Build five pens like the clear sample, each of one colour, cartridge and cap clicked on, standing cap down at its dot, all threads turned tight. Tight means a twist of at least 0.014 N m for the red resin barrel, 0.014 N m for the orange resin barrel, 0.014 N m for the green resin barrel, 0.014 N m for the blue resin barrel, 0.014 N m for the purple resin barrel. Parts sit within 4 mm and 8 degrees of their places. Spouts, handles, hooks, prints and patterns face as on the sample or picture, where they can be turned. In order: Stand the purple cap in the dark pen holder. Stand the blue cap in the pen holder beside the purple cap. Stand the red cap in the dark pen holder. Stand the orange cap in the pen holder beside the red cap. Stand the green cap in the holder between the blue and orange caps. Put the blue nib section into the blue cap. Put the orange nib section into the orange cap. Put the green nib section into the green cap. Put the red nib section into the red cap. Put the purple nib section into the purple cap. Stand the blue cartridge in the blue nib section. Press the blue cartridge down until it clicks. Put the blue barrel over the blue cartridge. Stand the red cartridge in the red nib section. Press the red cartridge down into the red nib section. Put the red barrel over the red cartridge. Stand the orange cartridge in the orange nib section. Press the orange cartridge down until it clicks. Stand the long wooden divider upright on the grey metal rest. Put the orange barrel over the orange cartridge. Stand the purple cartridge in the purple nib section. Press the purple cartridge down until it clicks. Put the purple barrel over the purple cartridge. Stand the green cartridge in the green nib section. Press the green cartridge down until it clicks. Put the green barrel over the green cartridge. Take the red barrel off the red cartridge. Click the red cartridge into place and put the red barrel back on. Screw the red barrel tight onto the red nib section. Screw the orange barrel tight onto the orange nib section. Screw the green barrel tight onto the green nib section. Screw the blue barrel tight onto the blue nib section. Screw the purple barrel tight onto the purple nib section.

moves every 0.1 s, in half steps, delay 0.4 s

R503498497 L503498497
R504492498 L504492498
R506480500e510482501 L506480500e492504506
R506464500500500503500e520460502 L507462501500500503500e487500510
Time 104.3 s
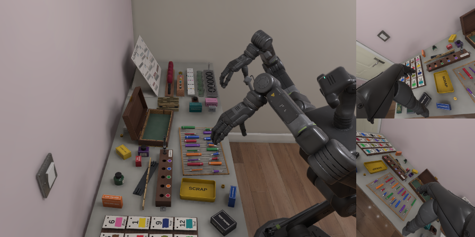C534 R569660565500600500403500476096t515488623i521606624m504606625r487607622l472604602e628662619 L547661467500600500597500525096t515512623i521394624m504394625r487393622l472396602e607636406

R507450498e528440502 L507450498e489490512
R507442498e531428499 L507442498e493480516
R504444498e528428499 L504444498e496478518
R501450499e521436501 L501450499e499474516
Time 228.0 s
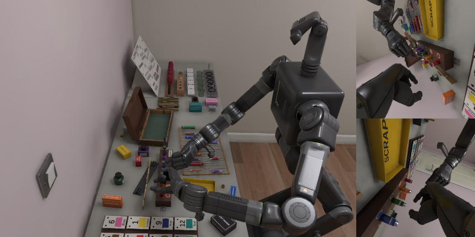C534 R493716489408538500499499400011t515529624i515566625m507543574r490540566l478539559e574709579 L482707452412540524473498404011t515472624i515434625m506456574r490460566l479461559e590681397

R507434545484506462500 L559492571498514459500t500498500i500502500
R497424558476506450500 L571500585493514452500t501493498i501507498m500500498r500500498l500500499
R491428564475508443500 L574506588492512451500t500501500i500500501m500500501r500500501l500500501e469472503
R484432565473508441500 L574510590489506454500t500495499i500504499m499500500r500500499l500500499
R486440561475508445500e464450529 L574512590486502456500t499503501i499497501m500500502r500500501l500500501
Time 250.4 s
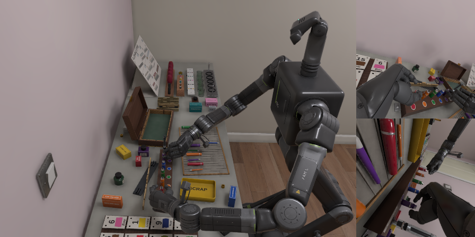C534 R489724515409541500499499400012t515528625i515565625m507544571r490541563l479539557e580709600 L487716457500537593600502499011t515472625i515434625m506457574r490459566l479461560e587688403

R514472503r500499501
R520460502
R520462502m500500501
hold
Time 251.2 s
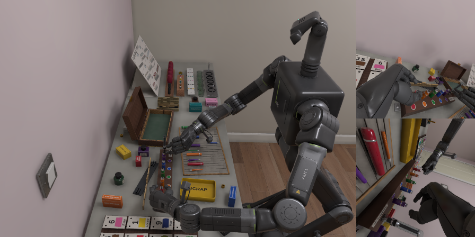C534 R493716515409540500499499400012t515528625i515566625m506543574r490540566l478539559e580708602 L487716457500537593600502499011t515472625i515434625m506457574r490459566l479461560e587688403

R534484502
R531486502
hold
hold
hold
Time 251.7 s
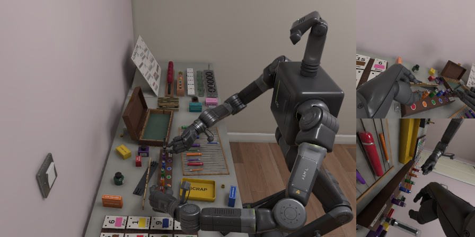C534 R496714515409541500499499400012t515528625i515566625m506543574r490540566l478539559e581709602 L487716457500537593600502499011t515472625i515434625m506457574r490459566l479461560e587688403

Rt500499500i500501501
R501496501t500491501i499511502
Rt500476502i499525502
Rt500466499i500534498
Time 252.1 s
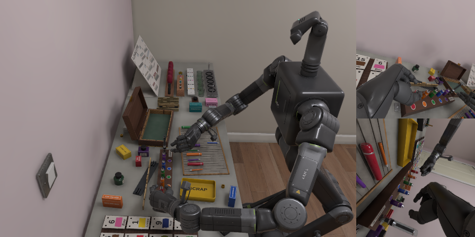C534 R498714515409541501499499400012t515528625i515566625m506543574r490540566l478539559e582709602 L487716457500537593600502499011t515472625i515434625m506457574r490459566l479461560e587688403

Rt501468497i501529496
Rt500480496
hold
hold
Rt500499500
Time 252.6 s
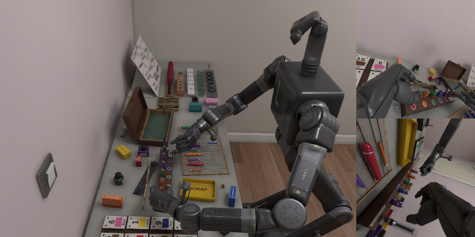C534 R498714515409541500499499400052t515502626i515595627m506544574r490540566l478539559e582709602 L487716457500537593600502499011t515472625i515434625m506457574r490459566l479461560e587688403

hold
Rt500502501i499496501
R504494504t500512502i499489502 L498492493500498500500
R509490508498500496500i500484500 L493484482500496500500
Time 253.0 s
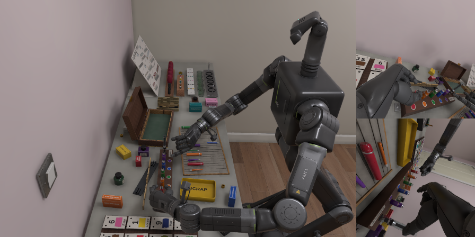C534 R498714515409541500499499400072t515488623i515606624m506544574r490540566l478539559e582709602 L487716457500537593600502499011t515472625i515434625m506457574r490459566l479461560e587688403

R516486515500500489500t500511501i500486496 L475484459503488500500
R525488524501498482500t500508498i500489490 L452494443503480500500
R535492533499498475500t500509492i501489483 L436510436504472498500
R542500543498498468500t500510487i501489487 L432520441503470497500e465502525
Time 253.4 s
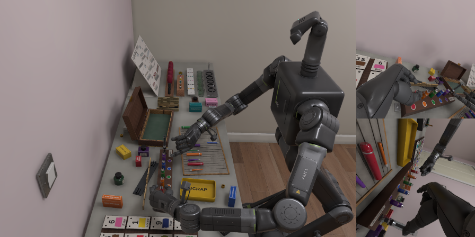C534 R498713515409541500499499400062t515494625i515598625m506544574r490540566l478539559e582709603 L486715456500537593600502500011t515472625i515434625m506457574r490459566l479461560e587688403

R548504549499498463500t501511484i502490492 L444524454501474499500e468504525
R551506551499496460500t501510488i501490498 L458518468500480500500e475504520
R552508550499496460500t501513494i501489500 L477512484500488500500
R552512550499498460500t501510497i501488500 L491504495
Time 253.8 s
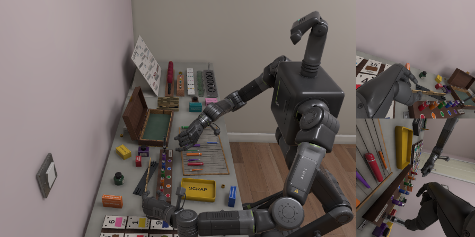C534 R504712520415553499500499400040t515507621i516580612m506544574r490540566l478539559e581705610 L476715445487535593599501514011t515472625i515434625m506457574r490459566l479461560e583688406

R549514550499498460500t501511499i501495500 L499498499500498500500
R548516551499498460500i501495500
R549518550499496460500t500505500
R549518550499496460500t500505500i500499500
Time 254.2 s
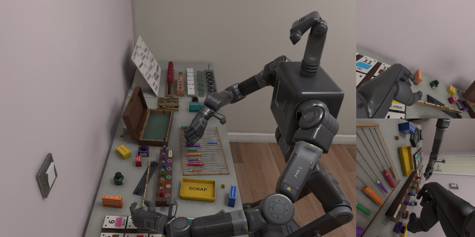C534 R514715529432573497502498400020t516521607i517568608m506543574r490540566l478539559e582698620 L468719438476534591597500525011t515472625i515434625m506457574r490459566l479461560e579689410

R548520549499498460500t500498499i500496498m500500499
R548522549499498460500t501499500i500499500m501500500
R548528549499498460500t501501500m501500500
R546528547499496463500t500503499i500498499m500500499r500500499l501500499
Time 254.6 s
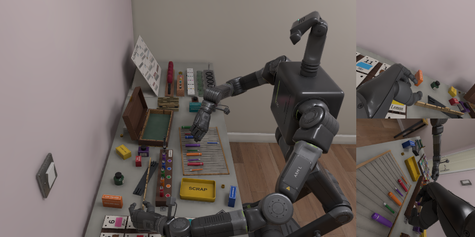C534 R524719539454589496503497400008t517530606i518562608m506543574r490540566l478539559e585693629 L468719438476534591597500526011t515472625i515434625m506457574r490459566l479461560e579689410

R542528543499496466500t500502500i499500500m499500500r500500501l501500500
R538530539499498469500i500499499r500500501
R529530531501500476500t500504499i501496499m500500499r500501499l500501499
R522526521501498484500t500501500i500501500m500500501r500501500l500501500
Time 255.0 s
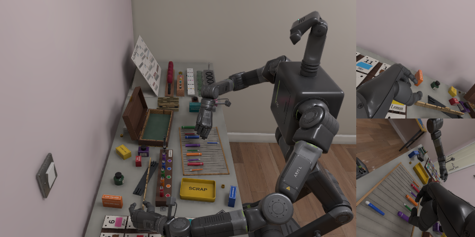C534 R534724548478598495503496400006t518531606i518560608m507543574r490540566l478539559e589689634 L468719438476534591597500526011t515472625i515434625m506457574r490459566l479461560e579689409

R512518511500498492500
Ri499503501r500500501l500500501
R501502501t500500501
hold
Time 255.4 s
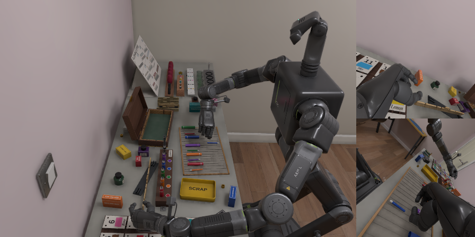C534 R542730555497600495504495400002t518534606i519558607m506543573r490540565l479539559e593688637 L468719438476534591597500526011t515472625i515434625m506457574r490459566l479461560e579689409

hold
R510512501
R517526502
R517534502
R510530501
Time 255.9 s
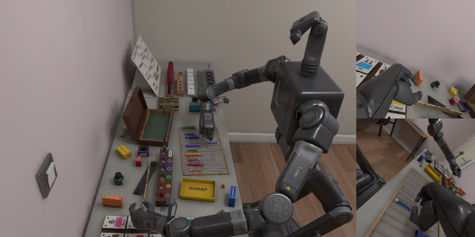C534 R543732556500600494505494400004t518534607i518560608m506543574r490541566l479539560e593689637 L468719438476534591597500526011t515472625i515434625m506457574r490459566l479461560e579689409

R503524500
R500516500
R501508501
hold
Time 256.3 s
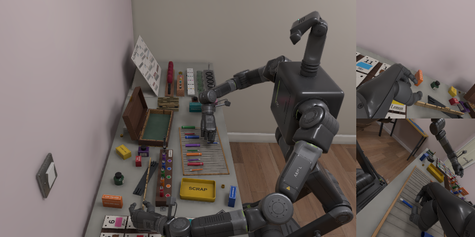C534 R545738556500600494505494400004t518534607i518560608m506543574r490541566l479539560e596690637 L468719438476534591597500526011t515472625i515434625m506457574r490459566l479461560e579689409

hold
hold
hold
R500500500
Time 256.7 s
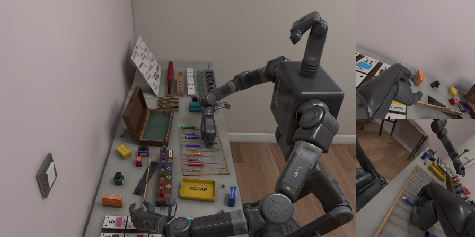C534 R545740556500600494505494400004t518534607i518560608m506543574r490541566l479539560e596691636 L468719438476534591597500526011t515472625i515434625m506457574r490459566l479461560e579689409

R500504500
hold
R501504501
R501504501
hold
R503502500
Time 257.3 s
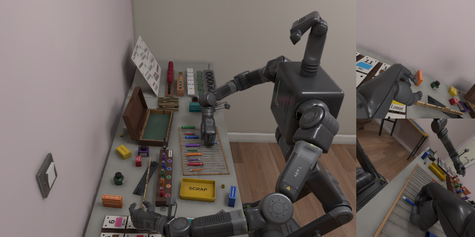C534 R545741556500600494505495400004t518534607i518560608m506543574r490541566l479539560e596691636 L468719438476534591597500526011t515472625i515434625m506457574r490459566l479461560e579689409

R503502500
R501498501
hold
hold
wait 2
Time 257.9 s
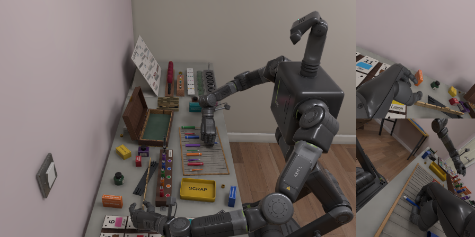C534 R545742556500600494505494400003t518534607i518560608m506543574r490541566l479539560e596691636 L468719438476534591597500526011t515472625i515434625m506457574r490459566l479461560e579689409

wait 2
R501502499t500505500i501495500
hold
R503504500t500500499
Rt500499499i500495500
R501504499501500499500i500495500
Ri500498500
Rt500503499i500500499m500500499r500500499l500500499
R501502501i500499499m500500497r500500497l500500497
